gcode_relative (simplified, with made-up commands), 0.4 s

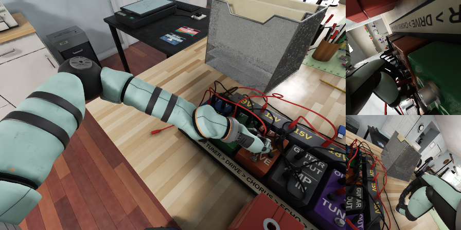R 430 -351 203, 20 17 -96, 95 21 23, 0, tips 14 34 90, 16 44 91, 6 37 57. L 479 -137 75, 69 -57 -44, 64 77 2, 0, tips 12 -32 90, 15 -50 92, 5 -38 52. Base. Head 16 38. Camera 193 21 479, 59 22 -78, 27 -96 -7

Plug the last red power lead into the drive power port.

T1 G91 G1 X0.5 Y0.2 Z-0.1
T2 G91 G1 X-0.5 Y-1.2 Z7.2
